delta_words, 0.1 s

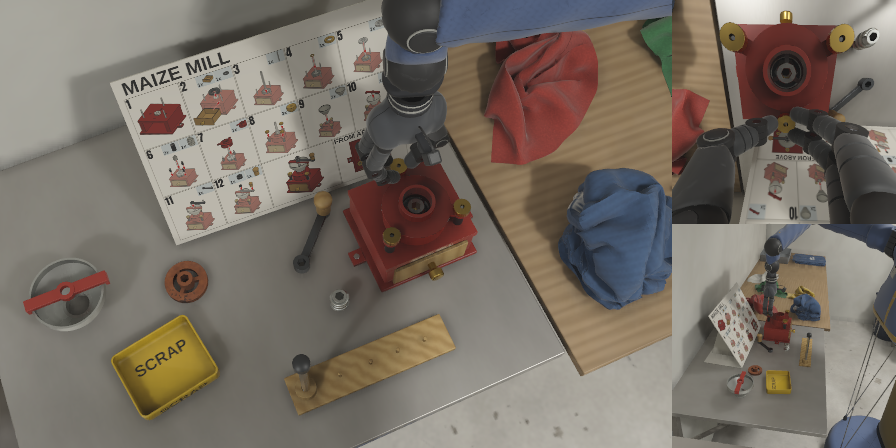R 85 1072 562, 0 100 0, -94 0 -35, 13, tips 0 -19 176, 15 17 177, -15 16 177. Base. Camera 1213, -1 92 40, 100 1 0

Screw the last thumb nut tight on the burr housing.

R left 1 near 2 cw 25 close 13t500512496i500492497m500492497 B500500500
